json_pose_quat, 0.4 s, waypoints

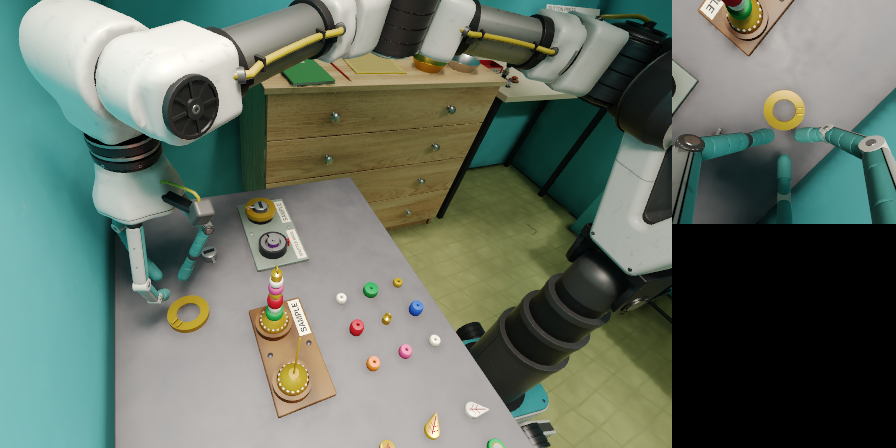R 753 -82 73, 0 0 -100, 94 35 0, 25, tips 0 -19 199, 17 10 199, -16 10 200. Base. Camera 662 234 493, -28 -66 -70, -96 25 15
{"arm": {"position": [0.753, -0.082, 0.073], "rotation": [0.002, -0.571, -0.821, -0.001], "gripper": 0.025, "thumb": [0.000, -0.019, 0.199], "index": [0.017, 0.010, 0.199], "middle": [-0.016, 0.010, 0.200]}, "base": [0.000, 0.000, 0.000]}

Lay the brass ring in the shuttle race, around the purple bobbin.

{"arm": {"position": [0.744, -0.073, 0.054], "rotation": [0.001, -0.571, -0.821, -0.001], "gripper": 0.061, "thumb": [0.000, -0.039, 0.199], "index": [0.034, 0.019, 0.199], "middle": [-0.033, 0.019, 0.199]}}
